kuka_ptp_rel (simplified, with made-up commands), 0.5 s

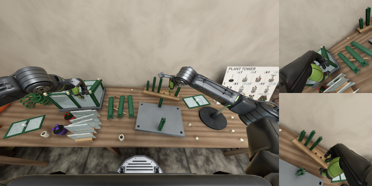R joints 63 46 -65 109 39 -85 66, 535 -205 195, 1 0 -100, 98 -19 1, 24, tips 15 20 124, 15 74 125, 6 43 74, -10 40 66, -21 39 59. L joints 102 80 -98 131 64 -69 56, 421 302 264, 0 0 -100, -100 0 0, 12, tips 15 -33 124, 24 -61 125, 6 -60 125, -10 -40 66, -21 -39 59. Torso joints 441. Base. Head 0 49. Camera 101 1 647, 66 0 -75, 0 -100 0

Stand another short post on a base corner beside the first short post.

R: PTP_REL {A1 1.47, A2 1.77, A3 1.20, A4 -19.24, A5 4.32, A6 11.52, A7 -12.16}
R: GRIP(23.7)
L: PTP_REL {A1 -0.08, A2 0.06, A3 -0.06, A4 0.04, A5 -0.12, A6 0.10, A7 0.03}
L: GRIP(12.0)
